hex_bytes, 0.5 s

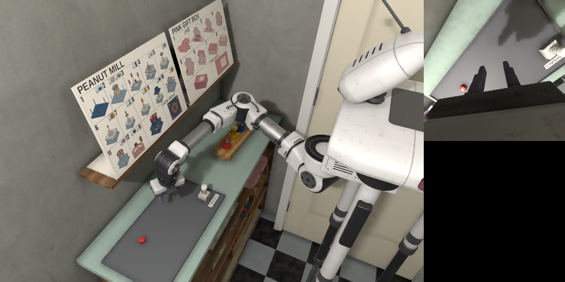R -155 921 779, -10 98 18, 87 0 50, 38. Base. Camera 1015, 1 64 77, 100 -1 0

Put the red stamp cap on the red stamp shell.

5563328A97F879E7F4A80800800800
